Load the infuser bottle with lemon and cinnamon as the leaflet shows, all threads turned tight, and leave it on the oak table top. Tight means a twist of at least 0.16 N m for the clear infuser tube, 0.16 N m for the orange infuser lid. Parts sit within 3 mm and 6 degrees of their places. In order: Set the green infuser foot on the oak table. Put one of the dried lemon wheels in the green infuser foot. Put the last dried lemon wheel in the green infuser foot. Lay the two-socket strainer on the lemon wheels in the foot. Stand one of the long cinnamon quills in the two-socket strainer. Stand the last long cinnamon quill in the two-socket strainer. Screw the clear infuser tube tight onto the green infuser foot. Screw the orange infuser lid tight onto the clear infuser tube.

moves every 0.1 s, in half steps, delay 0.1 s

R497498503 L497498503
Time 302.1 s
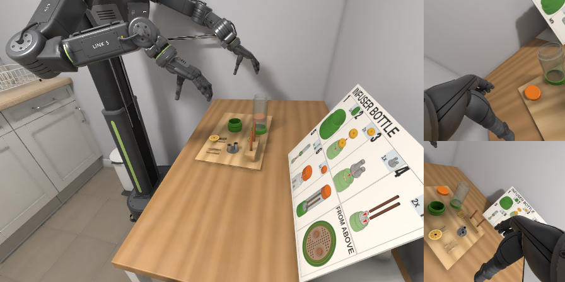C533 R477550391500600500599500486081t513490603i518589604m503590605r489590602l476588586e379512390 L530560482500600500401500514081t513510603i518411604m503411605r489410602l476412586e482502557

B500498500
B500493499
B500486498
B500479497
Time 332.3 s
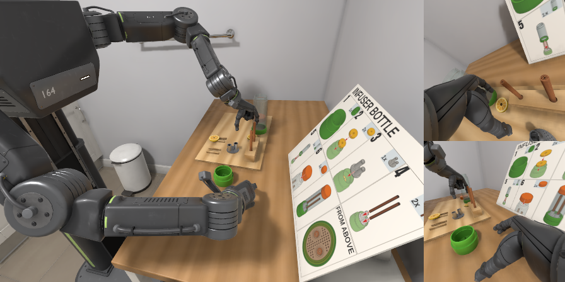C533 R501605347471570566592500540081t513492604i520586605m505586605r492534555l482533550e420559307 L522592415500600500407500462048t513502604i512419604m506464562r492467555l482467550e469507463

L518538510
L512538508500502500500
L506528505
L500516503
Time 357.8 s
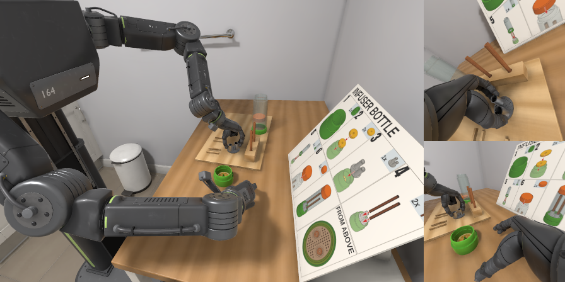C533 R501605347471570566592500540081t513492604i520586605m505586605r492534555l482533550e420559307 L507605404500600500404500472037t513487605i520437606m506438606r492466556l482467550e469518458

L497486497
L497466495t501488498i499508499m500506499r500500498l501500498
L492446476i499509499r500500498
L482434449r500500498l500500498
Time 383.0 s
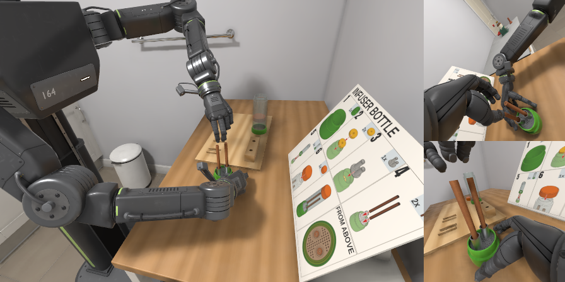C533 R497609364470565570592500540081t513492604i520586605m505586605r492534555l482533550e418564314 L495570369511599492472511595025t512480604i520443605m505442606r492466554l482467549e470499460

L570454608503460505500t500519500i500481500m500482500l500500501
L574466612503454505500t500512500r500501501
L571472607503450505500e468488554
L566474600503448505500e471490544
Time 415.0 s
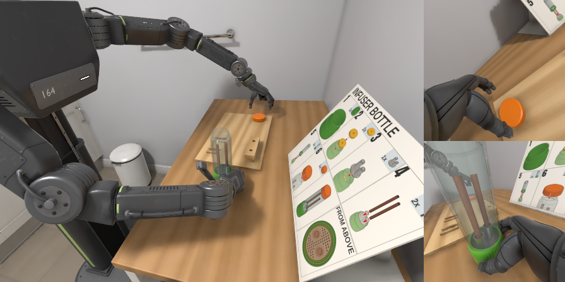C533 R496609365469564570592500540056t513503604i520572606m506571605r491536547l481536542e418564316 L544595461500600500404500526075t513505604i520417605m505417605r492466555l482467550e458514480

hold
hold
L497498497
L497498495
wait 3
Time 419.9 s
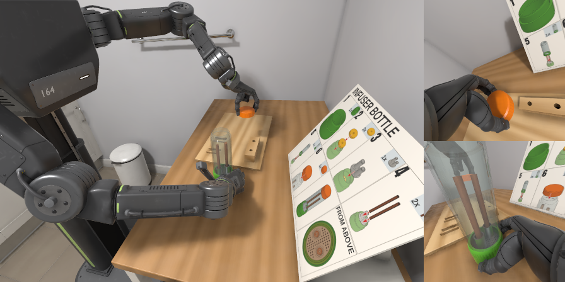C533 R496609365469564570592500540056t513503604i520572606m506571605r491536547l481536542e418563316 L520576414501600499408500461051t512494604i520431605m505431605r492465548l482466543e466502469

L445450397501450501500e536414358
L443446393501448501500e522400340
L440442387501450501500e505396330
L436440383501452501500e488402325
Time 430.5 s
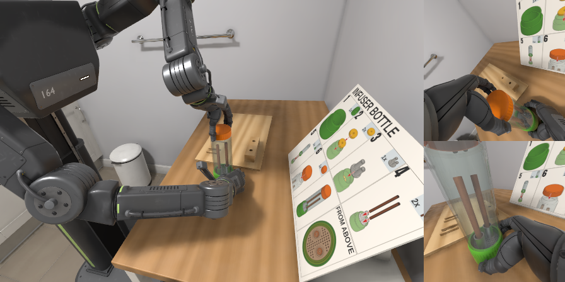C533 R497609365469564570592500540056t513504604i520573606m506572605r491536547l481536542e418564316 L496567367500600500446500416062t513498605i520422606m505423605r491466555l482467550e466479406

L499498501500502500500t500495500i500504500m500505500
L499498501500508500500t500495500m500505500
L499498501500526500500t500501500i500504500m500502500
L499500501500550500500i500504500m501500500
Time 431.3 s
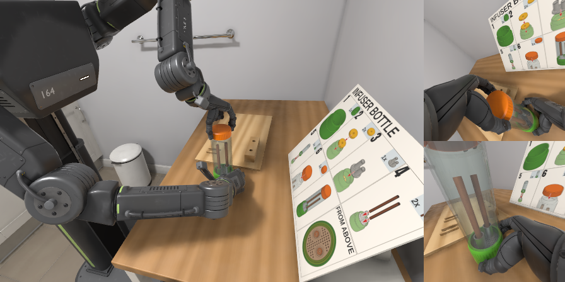C533 R497609365469564570592500540056t513504604i520573606m506572605r491536547l481536542e418564316 L496567367500600500414500449055t514496604i519428606m505428605r491466555l482467550e467476411

L497498500497638500500t501465493i499515499m500516496e534548651
L497498500499640499500t501465492i499517498m500519496r500500498l501500498e524558653
L497498500497640497500r500500498e511556647
L499498501497640497500r500500498l501499498e500546626
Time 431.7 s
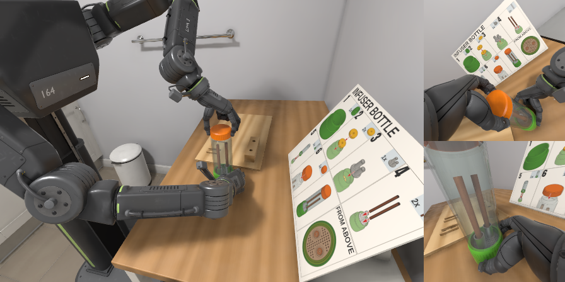C533 R497609365469564570592500540056t513503604i520573606m506572605r491536547l481536542e418564316 L496567366499600501402498521051t514493605i520429605m505429605r491466552l482467547e472481432

L497498503497636500500t500466492r500500498l500500498e494540599
L497500503497632500500e492518566
L499498501496620499500r500500498l500500498e495508533
L503498500494606497500e499530528
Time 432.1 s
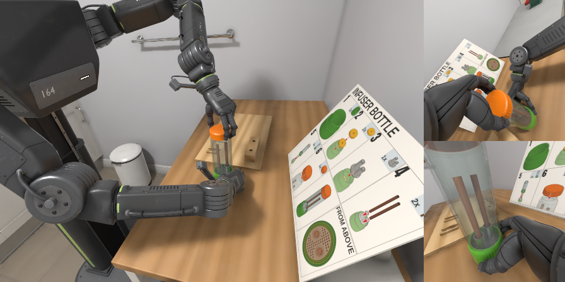C533 R497609365469564570592500540056t513503604i520573606m506572605r491536547l481536542e418563316 L495567367498600502442497582051t513492605i520429605m505428605r492466550l482467545e472487449

L504498498494594497500
L503498500497598500500r500499499l500499499
L500498500499612501500
L497498500497628503500
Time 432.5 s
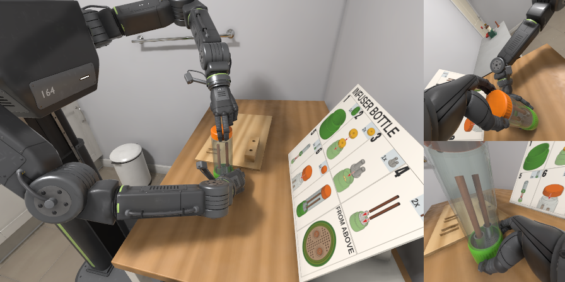C533 R497609366469564570592500540056t514504604i520573606m506572605r491536547l481536542e418564316 L496567367501600502493498600051t513493605i520429605m506428605r492466548l482466544e472493454

L496498499496638504500
L494498497496630504500t502466492r500499499l500499499e514556416
L494498497496614504500
L494498497497582503500e509510424
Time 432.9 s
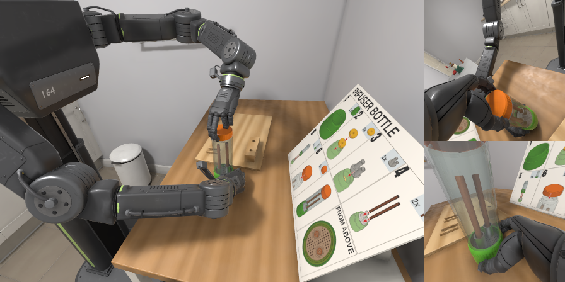C533 R497609365469564570592500540056t514504604i520573606m506571605r491536547l481536542e418563316 L496567367501600501559499581051t513493605i520429605m505428605r492465548l482465543e474507447

hold
hold
hold
hold
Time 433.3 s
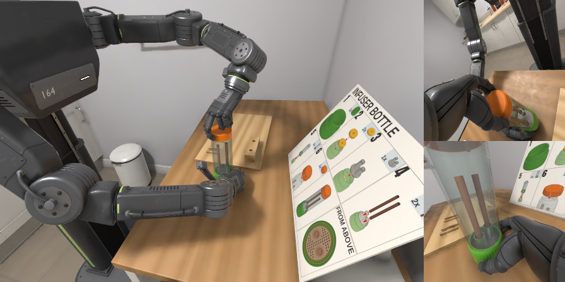C533 R497609365469564570592500540056t513503604i520573606m506572605r491536547l481536542e418564316 L495567367500600500579500562051t513493605i520429605m505429605r492465547l482465542e475508439

L497498500500502500500
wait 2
Lt502467492i498516498m500518495r500499500
Lt501484499i499508500m500509499
Lt500501500i501500500m500500501r500501500
L497498500500496500500i500499500m500499500r500501500
L497498500500490500500t500501500i500498500m500498500
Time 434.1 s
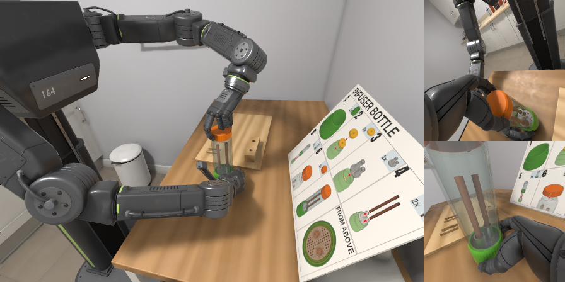C533 R497609365469564570592500540056t513504604i520573606m506572605r491536547l481536542e418564316 L495567367500600500579500561053t514494605i520429606m506428606r492464547l482465542e475508438

L497498500500478500500t500501500i500498500m500498500
L499498501500460500500t500502500i500497500m500497500
L500498500500428500500t499508500i500492500m500492500r500501502l500500502e494482554
L501500501500396500500r500501505l500501503
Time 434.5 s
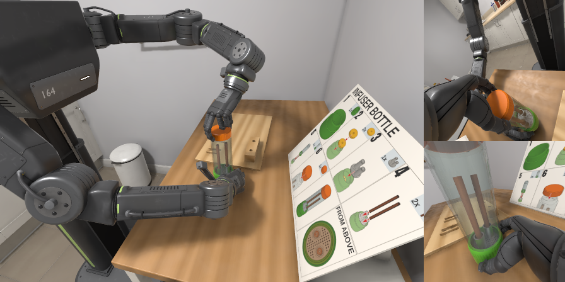C533 R497609365469564570591500540056t513504604i520573606m506572605r491536547l481536542e418564316 L495567367500600500573500569058t514497605i520426606m506426606r492465547l482465542e475508441

L499498501500374500500t499504500m500496500r500501504l501502505e484444577
L499498501497366500500l500501503
L496496499496378502500t500498500r500500502l501502503e487402526
L497496497494396500500
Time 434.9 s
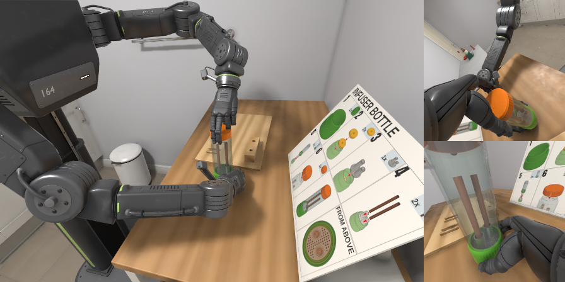C533 R497609365469564570591500540056t513504604i520573606m506572605r491536547l481536542e418563316 L496568367501600502521498598072t513503605i520419606m506419606r492466552l482467547e473500452

L496496499496414502500r500500502l501501502e490392464
L493498502499418501500r500500502l500500501e493442481
L493498502499406501500
L497496500497390500500r500500502l500499501
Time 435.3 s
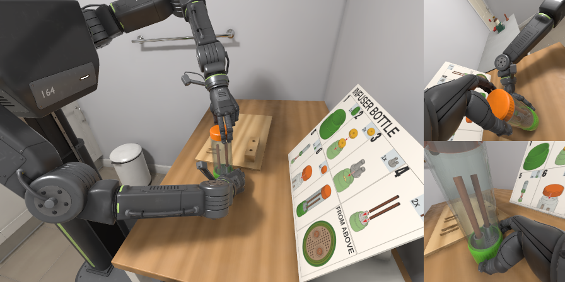C533 R497609365469564570591500540056t513504604i520573606m506572605r491536547l481536542e418563316 L496568367500600501468499595070t513502605i520419606m506419606r492466554l482468549e471485450

L504494498497374497500
L505492497497364495500
L503494497498358496500e517522421
L500496497500356497500e512490387
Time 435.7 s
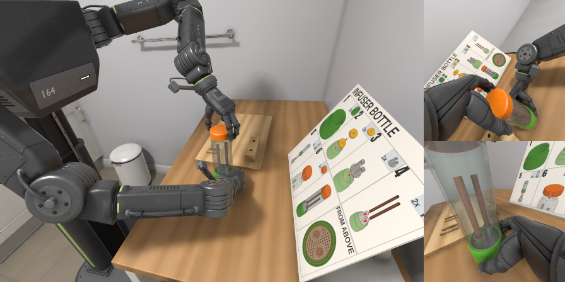C533 R497609365469564570592500540056t513504604i520573606m506572605r491536547l481536542e418564316 L495568367498600501419498558070t513502605i520419606m506419606r492466556l482467550e472491449

L499498499501356499500e499450354
L497498500503356497500e483430337
L497496503504356498500e465424329
L497496503505358497500e454438338
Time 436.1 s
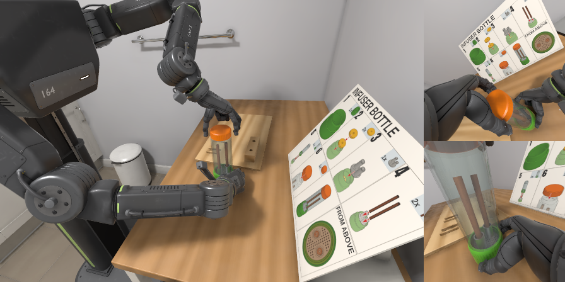C533 R497609365469564570592500540056t513504604i520573606m506572605r491536547l481536542e418563316 L496568367498600498401498485070t513502605i520419606m506419606r492466556l482467550e474487431

L499494501504376498500e460468373
L497494500503400497500e469490408
Ri497482498 L497494500501434499500
L497496500
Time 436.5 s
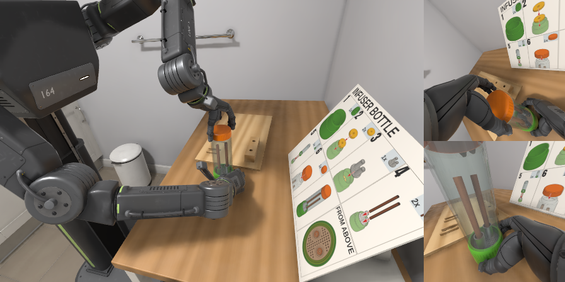C533 R497609365469564570591500540056t513504604i520573606m506572605r491536547l481536542e418564316 L496568367500600499434499425070t513502605i520419606m506419606r492466556l482467550e468479410

hold
hold
hold
hold
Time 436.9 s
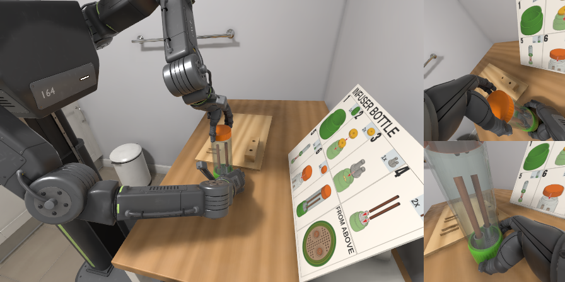C533 R497609365469564570591500540056t513504604i519573606m506572605r491536547l481536542e418564316 L496567367500600500446500416070t513502605i520419606m506419606r492466556l482467550e467479406

Lt500496500i500504500m500504500
hold
Li500504500
L497500500500502500500t500497500i500504500m500504500
L499500501500504500500t500497500i500504500m500504500
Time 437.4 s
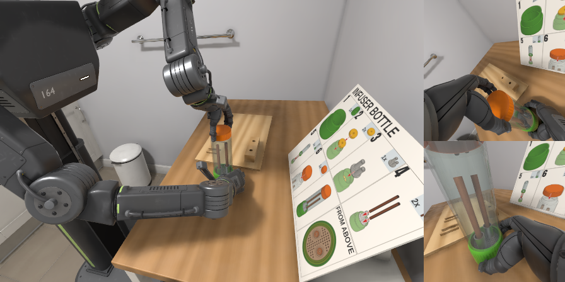C533 R497609365469564570591500540056t513504604i519573606m506572605r491536547l481536542e418564316 L496567367500600500446500416062t513498605i520423606m506423606r492466556l482467550e467479406

L499500501500508500500t500497500i500504500m500505500
L499498501500526500500t499497500i500504500m500505500
L499498501500550500500t499502500i500504500m500505500
L499500501500586500500i500504500m500500499
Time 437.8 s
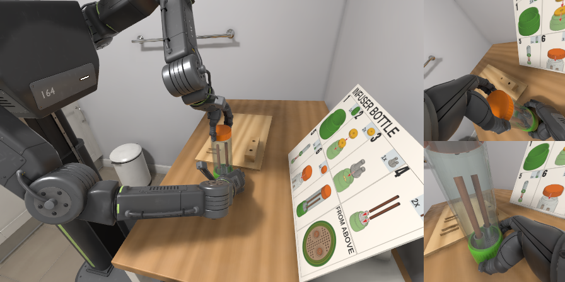C533 R497609365469564570591500540056t513504604i519573606m506572605r491536547l481536542e418564316 L496567367500600500442500419056t513496605i520428606m506428606r492466556l482467550e467479407

L499500501499616501500t500488500i499504500m500505499r500500499l500500499e520488580
L497500500499638501500t501473497i499509499m500510497r500500497l500500498e534514624
L496500499499646501500t502464494i499515498m499516496e536532648
L496500499499650499500t501467494i499516498m499517496l501500498e532558663
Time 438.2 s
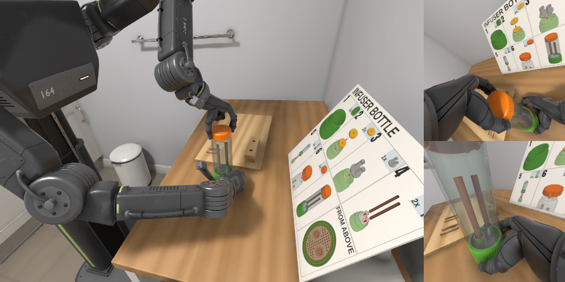C533 R497609365469564570592500540056t513504604i519573606m506572605r491536547l481536542e418564316 L496567367499600500408499460053t514495605i520430605m506430605r492466555l482467549e469477417

L497498500497650497500t501467493i498518497m499519495r500500498l501500498e517554655
L499498501497650497500t500467493r500500498e505552644
L497498503497648497500r500500498l500500498e495540616
L497498503496630499500e492528584
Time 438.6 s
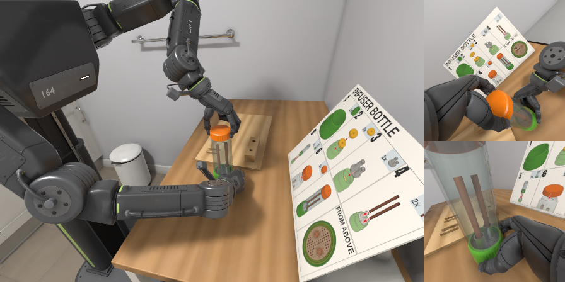C533 R497609365469564570592500540056t513503604i519573606m506572605r491536547l481536542e418563316 L496568367499600501408499539051t514494605i519430605m504430605r492466552l483467547e473484440

L499498501496608499500m501518496r500500498l500500498e493524556
L501498501496580499500e496524534
L500498500497558500500t500467493r499500498l500499498e500528521
Rt500534494i499483498 L500498500497544500500
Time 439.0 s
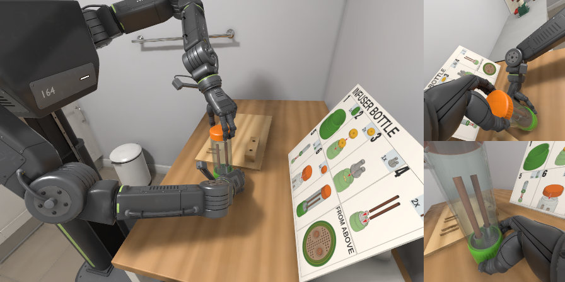C533 R497609365469564570592500540056t513503604i519573606m506572605r491536547l481536542e418564316 L495568367500600501450499586051t513494605i520430605m505430605r492467550l482467545e471488452

L500498500497538500500e502528510
L499498499497536500500t500467493r500499499l500499499
L499498499500536500500
L497498500500538500500
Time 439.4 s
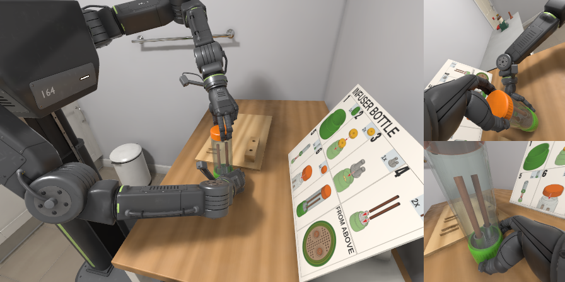C533 R497609365469564570592500540056t513504604i520573606m506572605r491536547l481536542e418564316 L496568367500600500471500596051t513494605i520431605m505430605r491466548l482466543e471492454

L497498500500538500500
L497498500500538500500i499517498r500499499
L497498500499536499500
L497498500499536499500
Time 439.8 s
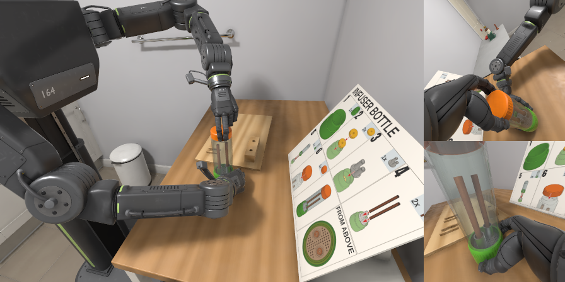C533 R497609365469564570592500540056t513504604i520573606m506572605r491536547l481536542e418563316 L496568367500600500491500600051t513494605i520431605m505430605r492466548l482465543e472497455

L497498500499536499500
L497498500500538500500
L497498500500538500500
L499498499500538500500e506522478
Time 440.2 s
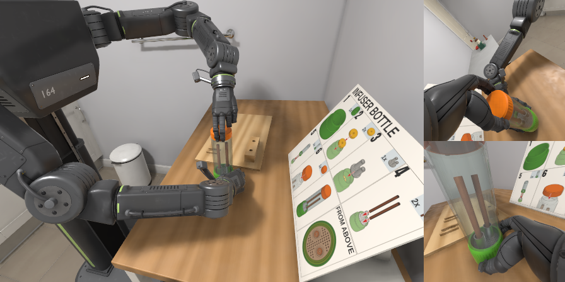C533 R497609366469564570592500540056t513504604i520573606m506572605r491536547l481536542e418564316 L495568367500600500510500599051t513494605i520431605m505430605r492465547l482465543e472502455

L497498500500536500500
L497498500500536500500
L497500500500536500500
L497498500500530500500t497467493r500499500
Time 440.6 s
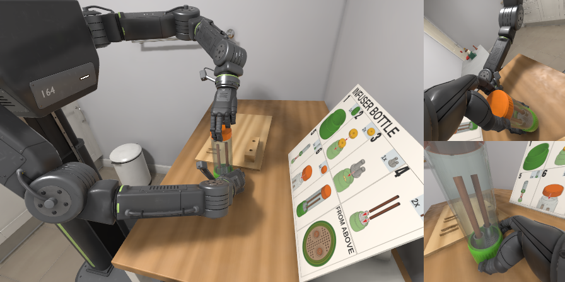C533 R497609366469564570592500540056t513504604i519573606m506571605r491536547l481536542e418563316 L496568367500600500530500596051t515494605i520430605m505430605r492465547l482465543e473505452

L497498500500524500500
Rt498534494 L497498500500518500500
L499498499500516500500
R497498500500500500500 L497498500500500500500t495467492
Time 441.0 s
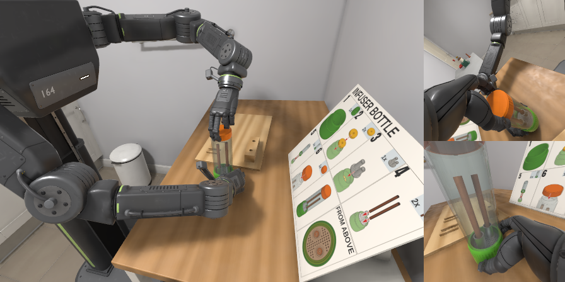C533 R497609366470564571592500540056t514503604i519573606m506571605r491536547l481536542e418563316 L495568367500600500543501591051t515494605i520430605m505431605r492464547l482465543e473507450

hold
hold
hold
hold
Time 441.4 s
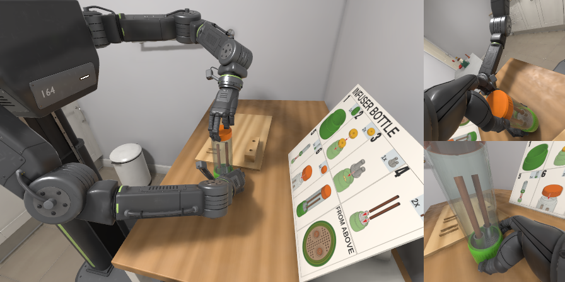C533 R497609366470564571592500539056t513503604i519573606m505571605r491536547l481536542e417564316 L495568367500600499542501591051t513494604i520431606m505430605r492464547l482465543e473508450

L497498500500516500500
L497498500500528500500
L497498500500528500500
Lt496466493
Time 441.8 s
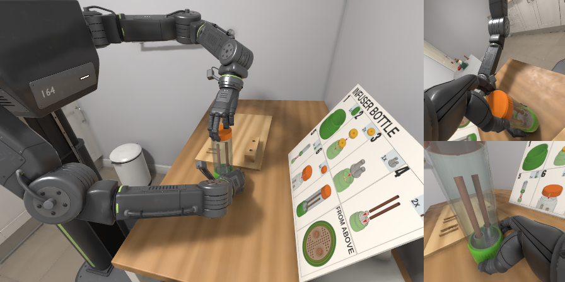C533 R497609366470564571592500539056t513503604i519573606m505571605r491536547l481536542e417564316 L495568367500600499547501588051t513494604i520431606m505430605r492464547l482465543e473508449

hold
Rt497534494
hold
hold
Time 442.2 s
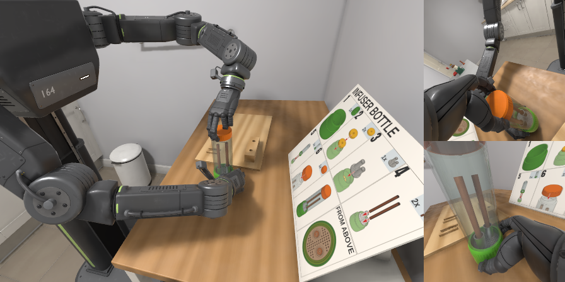C533 R497609366470564571592500539056t513503604i519573606m505571605r491536547l481536542e417564316 L495568367499600499553501585051t513494604i520431606m505431605r492464547l482465543e473509448

L499498499
Rt497526497i500487499m500488498 Lt496474496i500513498m500513497
Rt499509500i500496500m500496500 Lt498491500i500504500m500505500
Rt500499500i500501500m500501500 Lt500501500i500499500m500499500
Rt500499500m500501500 Lt500501500i500498500
Rt499499500i500502500m500502500 Lt499501500i500498500m500498500
Rt500498500i500502500m500502500 Lt499501500i500498500m500498500
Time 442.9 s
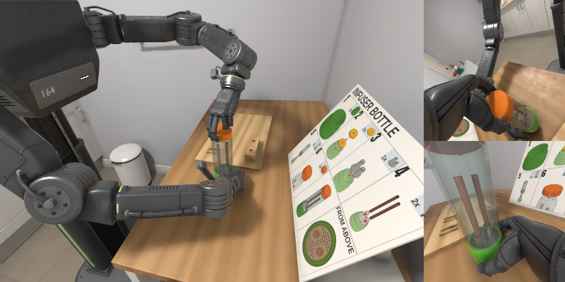C533 R497609366470564571592500539060t514501604i520575605m505573605r491536547l481536542e418564316 L496568367499600499553501585056t514497604i520429605m505429606r492464547l482465543e473509447

Rt500495500i500506500m500507500r500499501l500499501 L497496500t499505500i500495500m500494500r500501501l500500501
Rt500492500i500511500m500511500l501497502 L497478500t500508500i500490500m500490500r500502503l501502502
R500496497t499491499i500508500m500512500r500498505l501498505 L496458504t500510499i500490500m500487499r500501505l500502504
R507492480t499495499i500505499r500499504l500499503 L488436522t500506500i500492500m500491500r500501504l500501503e498462523
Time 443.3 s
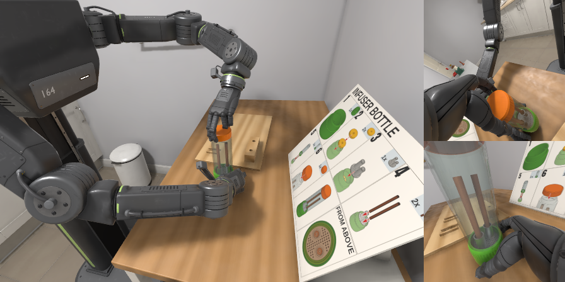C533 R497609366469564571592500540077t513494604i520585606m505582606r491535548l482533544e418564316 L496566367499600499554501584070t513504604i520421606m505421606r492466549l482466544e474509447

R516484458l500500502 L480422541i500496500l500500502
R526468429r500500504l500500501 L472426558r500500502l500500501
R535450410l501500501 L468438565r500500502l500500501
R537436404r500499503l501500501 L471454560t500499501l500500501
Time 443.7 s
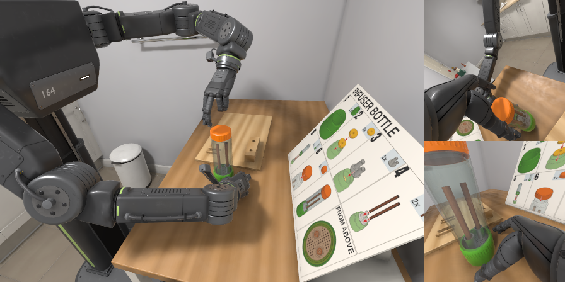C533 R500607359469564571592500540081t512491604i520583606m505588606r491534553l482533547e420562314 L493555373500600499554501584081t513508604i520415606m505414606r492466553l482467547e472503454

R535432413r500500502l500500501e539446457 L476468548r500500502l500500501
R527440431r500500501l500500501e532452461 L483482531l500500501
R518452447l500500501e525458466 Ll501500502
R511468467l500500501 L495496506
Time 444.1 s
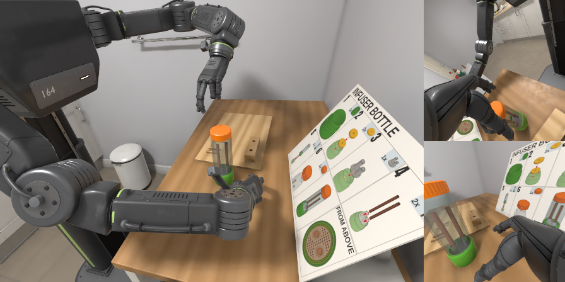C533 R505597346469564570592500540081t512491603i520583606m505588606r492534555l482533548e425555307 L490551380500600499554501584080t513507604i520415606m505414606r492466555l482467548e469500463

Rl500500501 Ll500500501
hold
Rl501500501
hold
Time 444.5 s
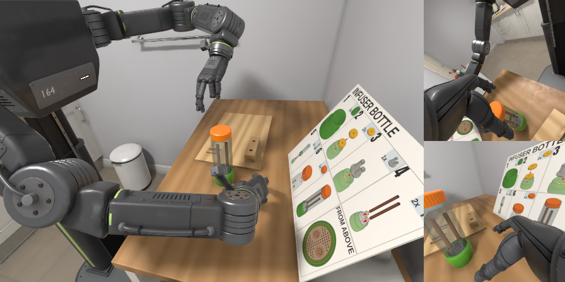C533 R507594343469564570592500540081t512491603i520583606m505588606r491534555l482533549e427551305 L489550381499600499554501584080t513507604i520415606m505414606r492466555l482467550e469500463

hold
hold
hold
R496498502 L497498497
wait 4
